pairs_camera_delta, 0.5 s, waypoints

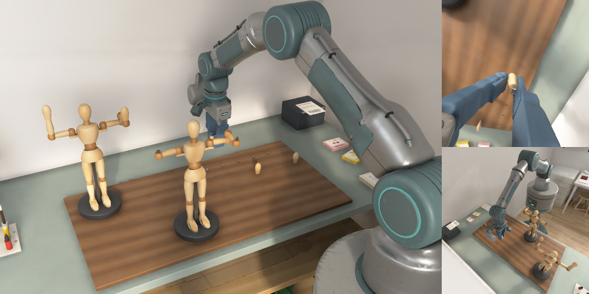R -21 -18 1429, -3 83 56, -46 -51 73, 15. Camera 844, 0 -86 -51

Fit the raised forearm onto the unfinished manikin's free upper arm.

position x=-71 y=-52 z=-163 rotation rx=+0.4 ry=+0.6 rz=-0.1 grip=-4
